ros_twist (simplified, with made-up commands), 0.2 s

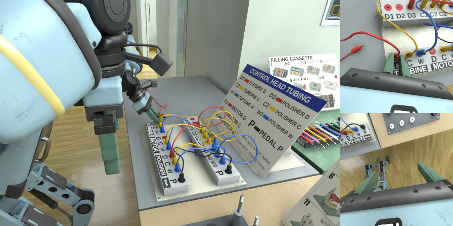R 299 -381 311, 0 0 -100, 0 -100 0, 110. L 454 121 58, 55 -19 -81, -32 -95 -1, 14. Base. Camera 326 -694 525, 20 86 -47, 98 -22 1

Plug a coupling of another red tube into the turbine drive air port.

right_twist: {linear: {x: 0.000, y: 0.000, z: 0.000}, angular: {x: 0.00, y: 0.00, z: 0.00}}
right_gripper: {position: 0.110}
left_twist: {linear: {x: 0.002, y: 0.003, z: -0.009}, angular: {x: 0.02, y: 0.02, z: 0.01}}
left_gripper: {position: 0.000}
cmd_vel: {linear: {x: 0.000, y: 0.000}, angular: {z: 0.00}}
